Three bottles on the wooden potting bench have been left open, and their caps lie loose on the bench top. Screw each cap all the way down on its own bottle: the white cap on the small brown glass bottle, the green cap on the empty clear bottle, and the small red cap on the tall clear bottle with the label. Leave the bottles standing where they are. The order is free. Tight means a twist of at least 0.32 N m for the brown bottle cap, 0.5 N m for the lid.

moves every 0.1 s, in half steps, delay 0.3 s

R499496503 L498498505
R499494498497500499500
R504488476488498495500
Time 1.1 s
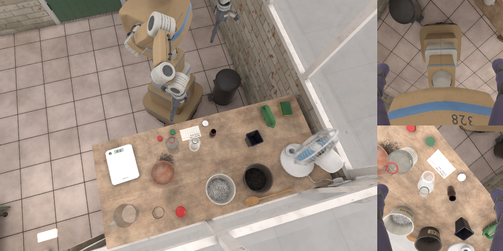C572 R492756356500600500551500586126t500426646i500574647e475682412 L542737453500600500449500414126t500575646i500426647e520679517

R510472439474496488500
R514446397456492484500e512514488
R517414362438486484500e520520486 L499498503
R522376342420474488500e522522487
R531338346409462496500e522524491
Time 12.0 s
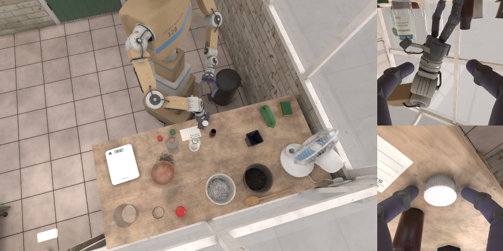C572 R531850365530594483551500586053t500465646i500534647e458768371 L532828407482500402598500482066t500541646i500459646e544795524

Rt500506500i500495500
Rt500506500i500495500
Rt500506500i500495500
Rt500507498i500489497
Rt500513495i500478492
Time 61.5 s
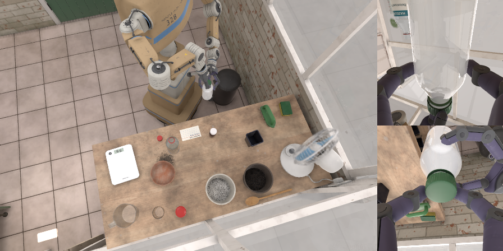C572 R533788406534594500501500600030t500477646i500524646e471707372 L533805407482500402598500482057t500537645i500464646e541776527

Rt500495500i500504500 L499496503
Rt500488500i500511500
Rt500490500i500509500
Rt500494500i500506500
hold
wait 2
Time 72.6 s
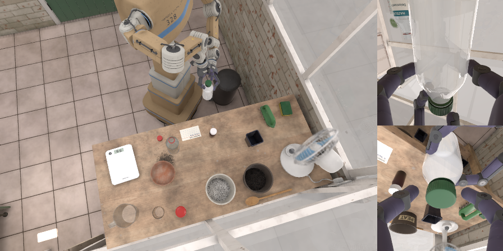C572 R531789406526594478565499576053t500465646i500535646e486697385 L533805407482500402598500482057t500539646i500465645e541776527

R504496503
R507496501t500505500i500495500
R505496502
Rt500505500
Rt500505500i500495500
Rt500505500i500495500
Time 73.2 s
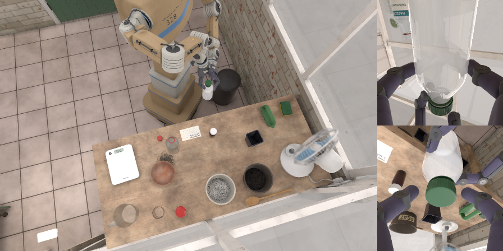C572 R531789406526594478565500576053t500465646i500535646e486697385 L533805407482500402598500482057t500538645i500465645e541776527

Rt500505500i500495500
Rt500505500i500495500
Rt500505500i500496500
Rt500507498i500491498
Rt500519492i500471488
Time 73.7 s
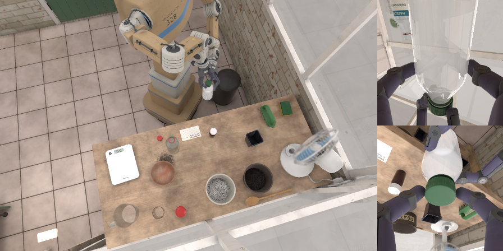C572 R532789406526594478565500576036t500474646i500527646e486697385 L533805407482500402598500482057t500538645i500465645e541776527

Rt500531485i500456476
Rt500533483i500453472
Rt500533483i500452472
hold
hold
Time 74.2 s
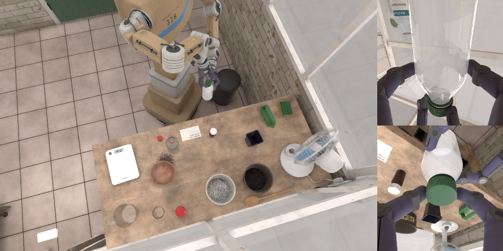C572 R532789406526594478565500576029t500478645i500524646e486697385 L533805407482500402598500482057t500538645i500465645e541776527

Lt500482496i500526494
Lt500501500i500501500
Lt500502500i500498500
Lt500503500i500497500
Lt500507500i500493500
Lt500507500i500492501
Lt500504500
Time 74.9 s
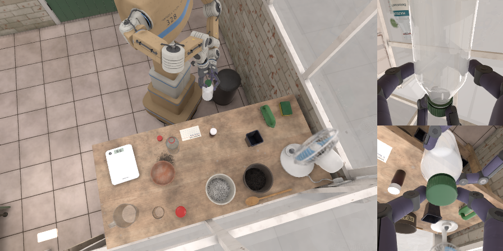C572 R532789406526594478565500576029t500478645i500524646e486697385 L533805407482500402598500482064t500542646i500461645e541776527

Lt500500501i500497501
R498498496 Lt500505500i500494500
R496498487 Lt500505500
R491500464
R486500440 Li500498500
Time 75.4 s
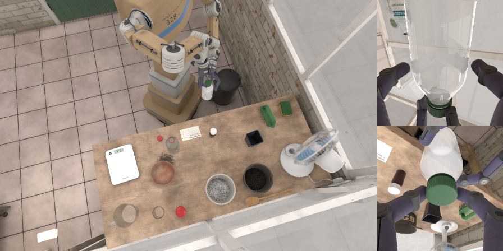C572 R532789406526594478565500576029t500479645i500524646e486697385 L533805407482500402598500482078t500548646i500453647e541776527

R480502414
R474508390
R470514376e417518450
R466518368
R463520367
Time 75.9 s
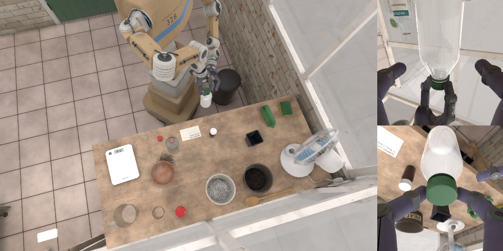C572 R529790390526594478565499576029t500479645i500524646e477699377 L533805407482500402598500482087t500552646i500448646e541776527

R461522372
R463528376
R463534376
R465534390
R473532409
